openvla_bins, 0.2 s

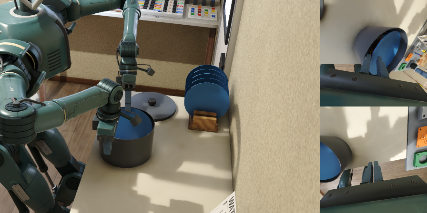R -159 130 1389, -9 83 56, -8 55 -83, 5. L -117 5 1658, -2 100 7, 12 7 -99, 18. Base. Camera 1081, 8 -82 -56

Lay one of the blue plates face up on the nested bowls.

128 128 128 128 128 128 17 130 114 126 146 129 129 42 128 128 128
